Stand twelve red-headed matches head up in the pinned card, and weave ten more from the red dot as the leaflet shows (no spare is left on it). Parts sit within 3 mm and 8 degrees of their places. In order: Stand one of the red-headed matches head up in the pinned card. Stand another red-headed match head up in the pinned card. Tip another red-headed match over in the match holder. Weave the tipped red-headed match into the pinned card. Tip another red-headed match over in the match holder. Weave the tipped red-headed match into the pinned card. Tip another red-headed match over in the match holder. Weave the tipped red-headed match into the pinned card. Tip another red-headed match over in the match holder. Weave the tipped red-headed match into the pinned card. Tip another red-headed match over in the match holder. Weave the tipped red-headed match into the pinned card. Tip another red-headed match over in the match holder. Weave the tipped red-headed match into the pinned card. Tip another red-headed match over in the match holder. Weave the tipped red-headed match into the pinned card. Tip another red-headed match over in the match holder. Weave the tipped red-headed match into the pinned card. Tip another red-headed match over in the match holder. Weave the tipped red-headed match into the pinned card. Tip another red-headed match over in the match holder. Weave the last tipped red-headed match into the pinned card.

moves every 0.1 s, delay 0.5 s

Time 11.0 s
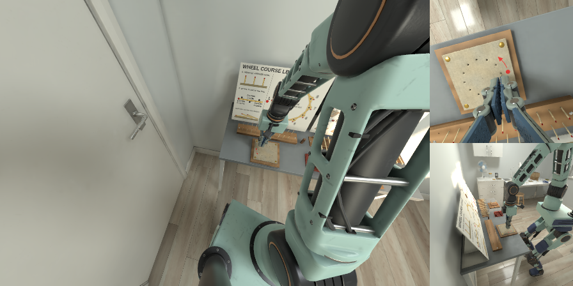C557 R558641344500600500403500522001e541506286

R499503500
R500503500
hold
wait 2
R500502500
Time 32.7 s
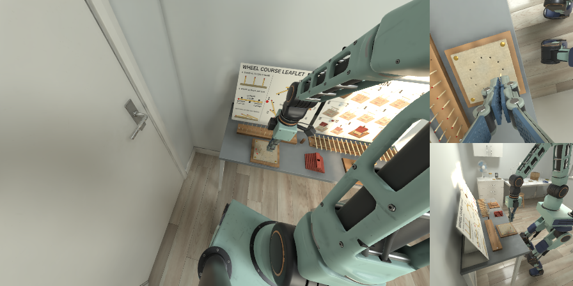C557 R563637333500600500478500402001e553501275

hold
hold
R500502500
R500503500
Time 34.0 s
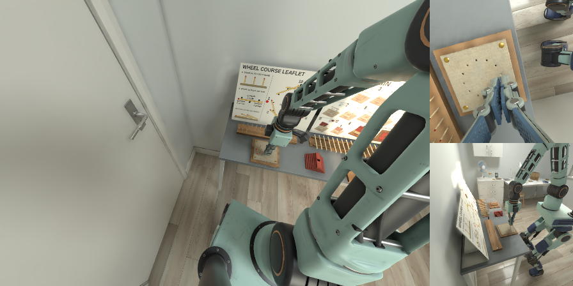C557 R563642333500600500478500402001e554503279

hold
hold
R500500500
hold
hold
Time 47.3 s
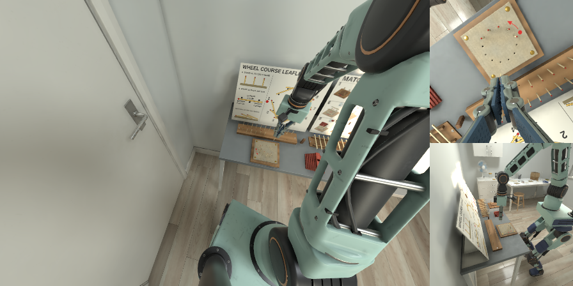C557 R574630345500600501419499558001e547504282

R500512501
R500505500
R500503500
hold
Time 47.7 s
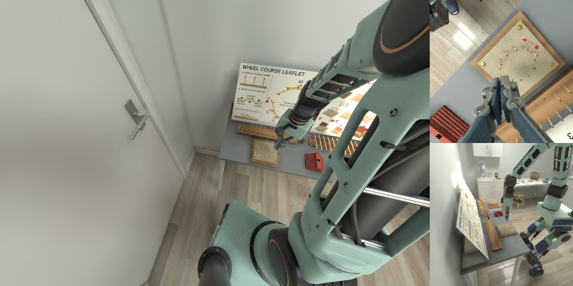C557 R573636336500600500427500568001e546503280

hold
hold
R499501500
R498502500
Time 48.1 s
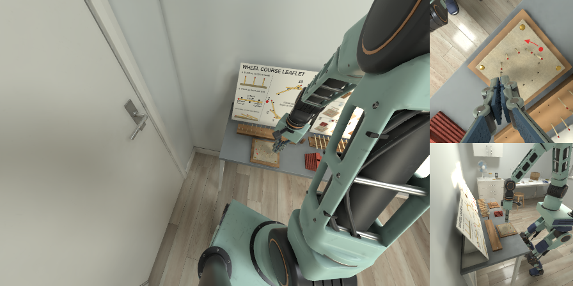C557 R573641336500600500427500568001e546505284

R498503500
R499503500
R500502500
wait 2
R500502500
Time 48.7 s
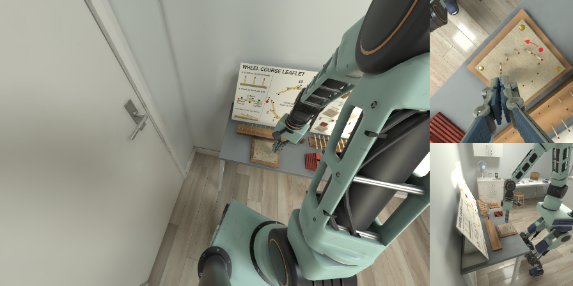C557 R573641336500600500427500568001e546505284

R500504500
R500505500
R500505500
R500504500
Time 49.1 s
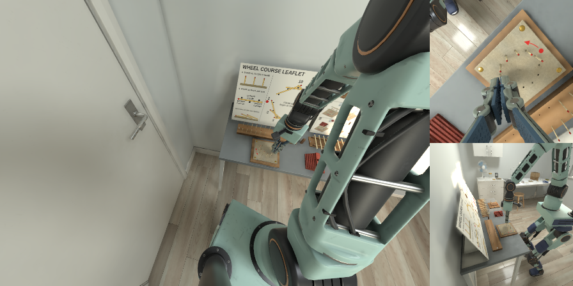C557 R573642336500600500427500568001e546505285

hold
hold
R500500500
hold
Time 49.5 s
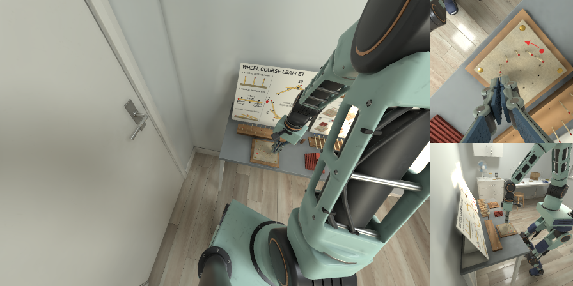C557 R573643336500600500427500568001e546506286

hold
hold
R500500500500500500510
R500500500500500500506
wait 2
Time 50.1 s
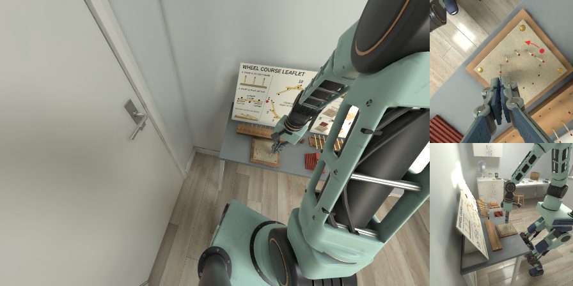C557 R573643336500600500427500568001e546506286

hold
hold
R500494500
R500487503500499500500
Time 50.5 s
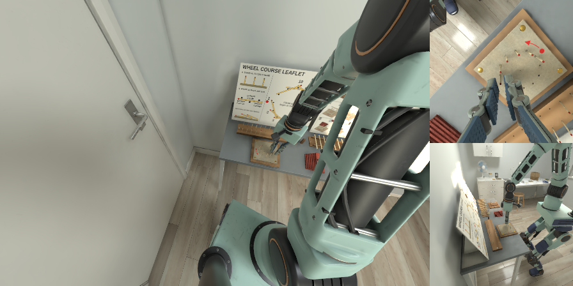C557 R573643336500600500427500568012e546506286

R498486518500493500500
R496489535500486500500
R494495545499479500500
R494499548499474500500
R494503545500475500500
R495505539501480500500
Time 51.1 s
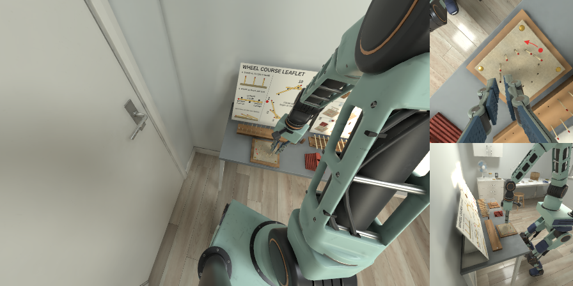C557 R573640337500600501425500566012e546505285

R496511528501487500500
R498517514501494500500
R500515505
R500510501
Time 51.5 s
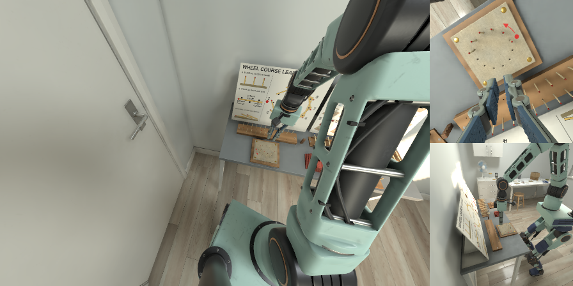C557 R570638357500600499408500538012e547512295

hold
hold
hold
hold
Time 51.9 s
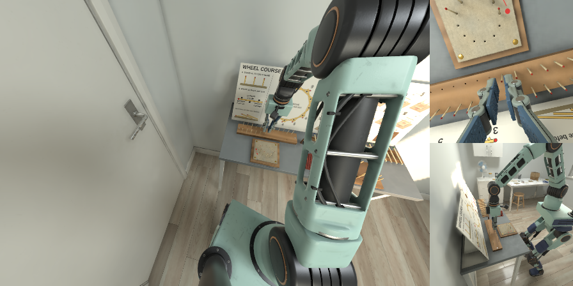C557 R569643367500600500402500522012e548518302

R500500500500500500488
hold
hold
hold
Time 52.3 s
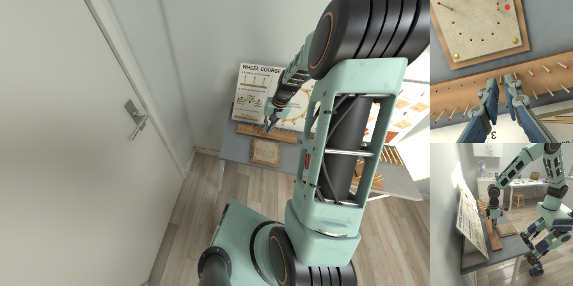C557 R569645367500600500402500522012e548518303

hold
hold
hold
hold
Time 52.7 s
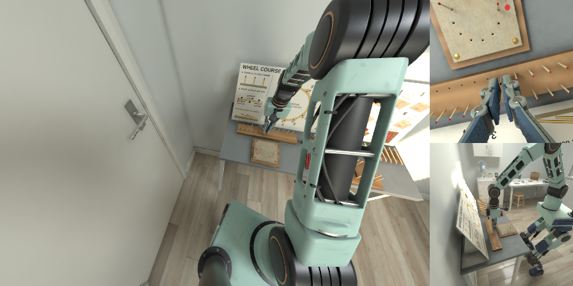C557 R569645367500600500402500522002e548518303

R500493500
R500484500
R500472498
R501466494
R505474479
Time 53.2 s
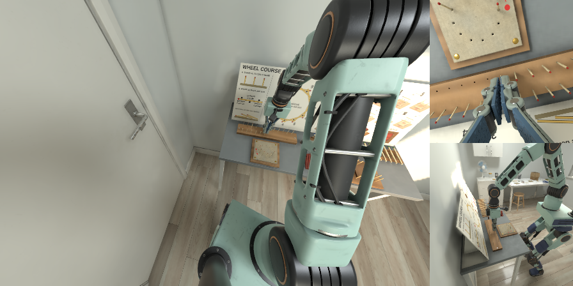C557 R569645367500600500402500522001e548518303

R508486464
R511493455
R511499455
R509507461
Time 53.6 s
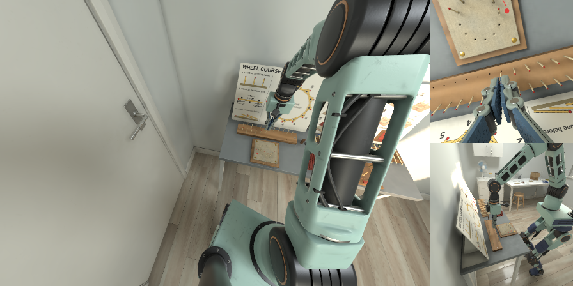C557 R569634366500600501402500522001e548513297

R506514470
R503519484
R501521495
R499516500
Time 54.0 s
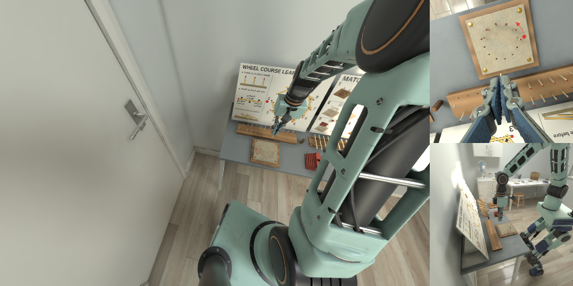C557 R573630348500600501402500522001e549505283

R499510500
R500505500
R501503500
hold
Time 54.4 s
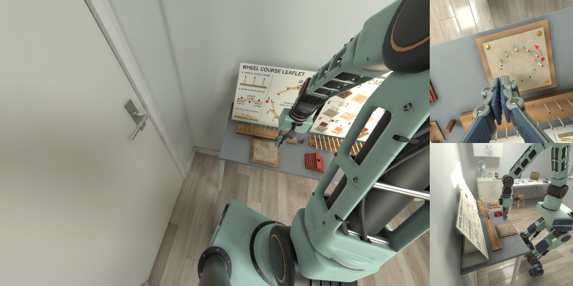C557 R575636340500600501402500522001e550504282

hold
hold
R499501501
R499502501
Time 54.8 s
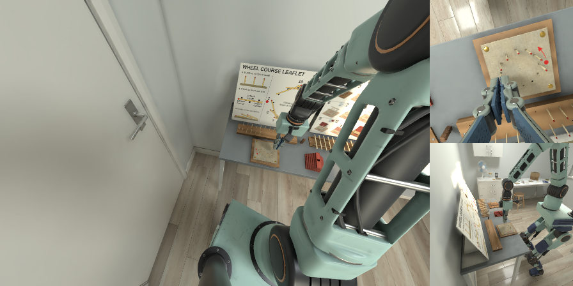C557 R575641340500600500402500522001e551506285

R499503501
R499503500
R500502500
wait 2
R500502499
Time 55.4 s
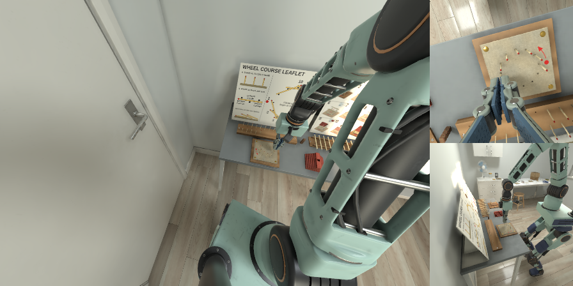C557 R575641340500600500402500522001e551506286

hold
R500501499
hold
hold
R500501498
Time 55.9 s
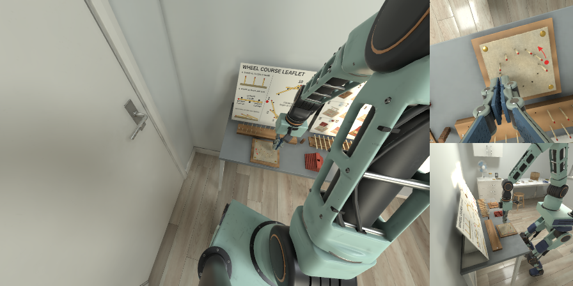C557 R575642340500600500402500522001e551506286

hold
R500501499
hold
R500501499
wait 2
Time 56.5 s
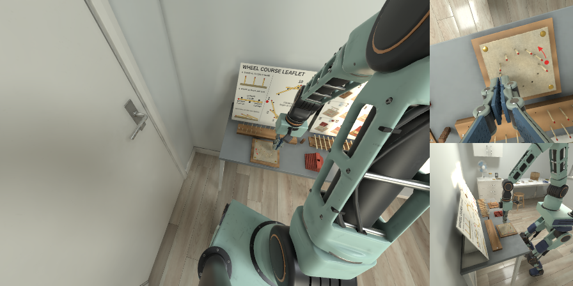C557 R575642340500600501402500522001e551506286

R500503500
R500506501
R500506501
R500504501
hold
R500503501
hold
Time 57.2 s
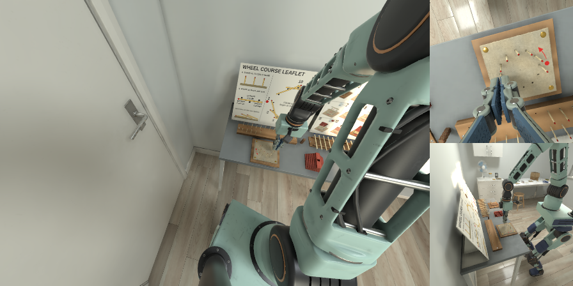C557 R574643340500600501402500522001e551507287

hold
R500500500500500500500
hold
hold
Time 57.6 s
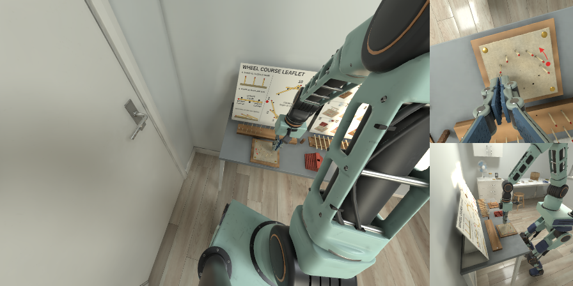C557 R575643340500600500402500522001e551507288

hold
R500500500500500500510
R500500500500500500506
hold
R500500501
hold
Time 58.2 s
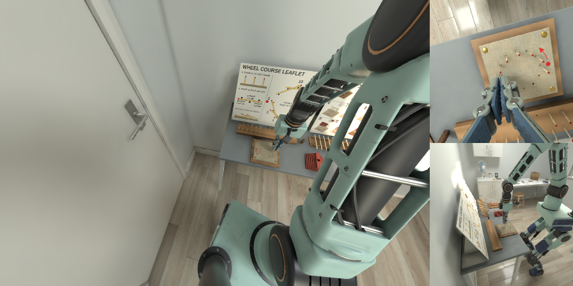C557 R574643340500600500402500522001e551507287

hold
R500494500
R499487503
R494486517
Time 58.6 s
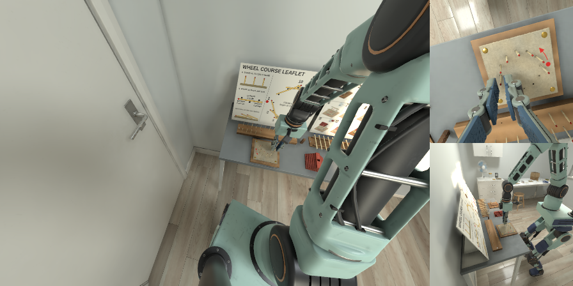C557 R574643340500600500402500522012e551507287

R488490532
R483495541
R482499543
R483502542
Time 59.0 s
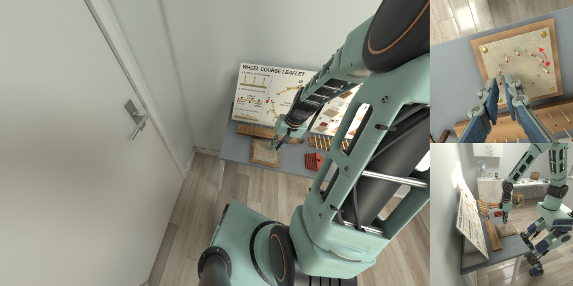C557 R574641340500600500402500522012e551506285

R486505536
R490511525
R494516513
R498515505
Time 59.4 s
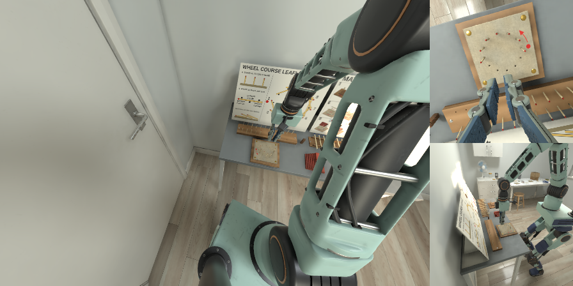C557 R569638354500600500402500522012e548510293

R499510501
R500505500
hold
hold
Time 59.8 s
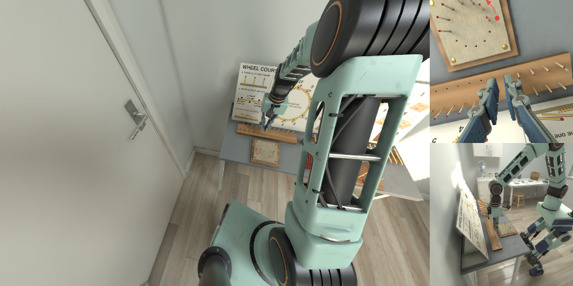C557 R563641368500600499402500522012e546517302

hold
R500500499500500500488
hold
R500500500
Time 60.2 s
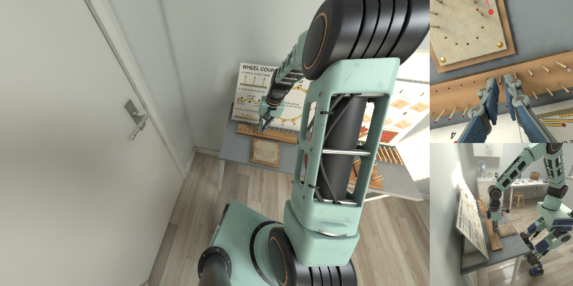C557 R563645369500600500402500522012e546518303

hold
hold
hold
hold
hold
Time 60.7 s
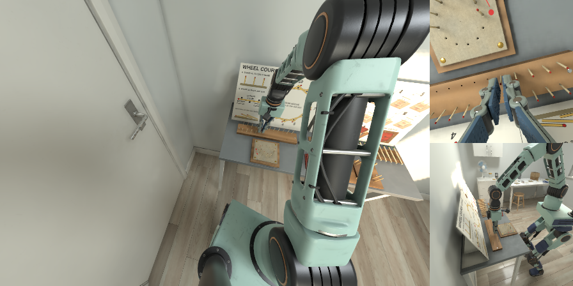C557 R563645368500600500402500522002e546518303

R500490500
R500479499500499500500
R503469494500494500500
R507464487500487500500
R514475471499479500500
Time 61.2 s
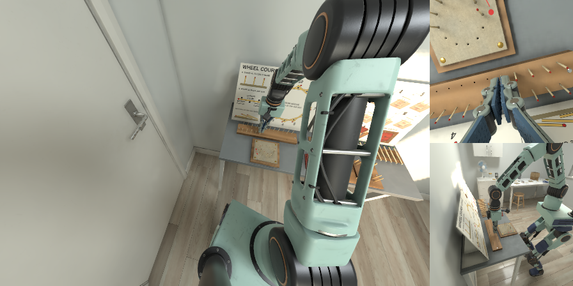C557 R563645368500600500402500522001e546518303

R520491458499473500500
R522502455499474501500
R519508460499478501500
R511517476499487500500
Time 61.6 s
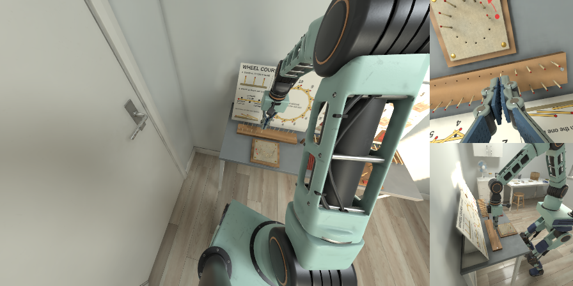C557 R564633365500600501401500512001e547512295

R504524490
R501521498
R500512500500500500500
R500507499
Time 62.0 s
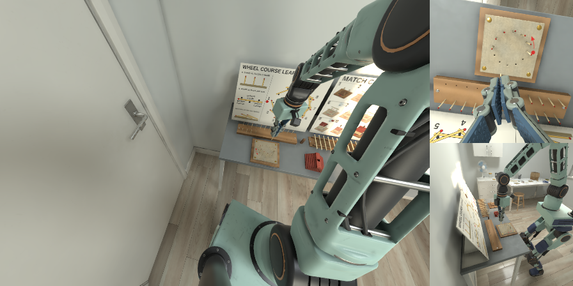C557 R573632348499600501403499475001e553505283

R500504500
hold
hold
hold
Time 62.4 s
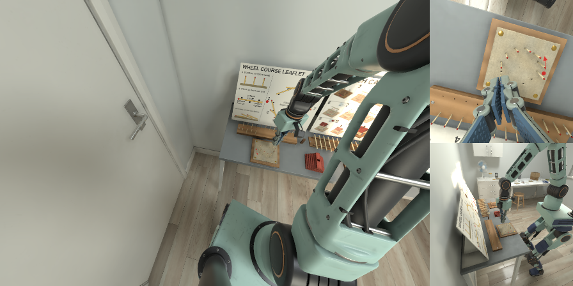C557 R574640345500600500404500471001e555507287

R499501500
R499502499
R499503499
R500503500
R500502500
hold
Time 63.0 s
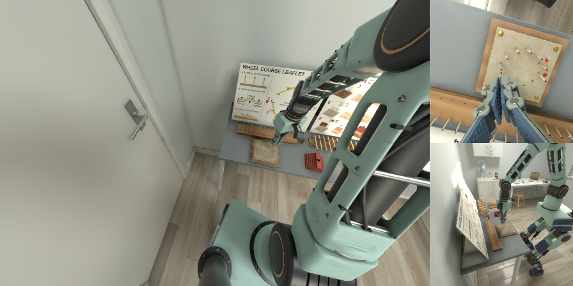C557 R574641345500600500404500471001e555507287

hold
R500503500
R500504500
R500505500
